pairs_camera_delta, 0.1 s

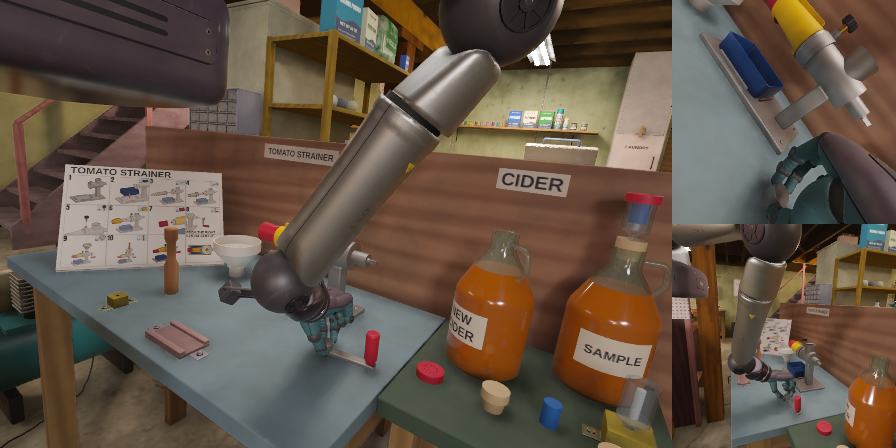R -17 204 621, 17 89 41, 23 -44 87, 16, tips 15 31 124, 24 62 125, 6 62 125, -10 40 60, -21 39 54. Camera 1110, 9 -97 -21

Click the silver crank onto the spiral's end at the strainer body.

position x=+0 y=+0 z=+0 grip=-15 thumb thumb_x=+3 thumb_y=+28 thumb_z=-11 index index_x=-3 index_y=-15 index_z=-5 middle middle_x=+0 middle_y=-14 middle_z=-6 ring ring_x=+0 ring_y=+1 ring_z=-3 little little_x=+0 little_y=+1 little_z=-1
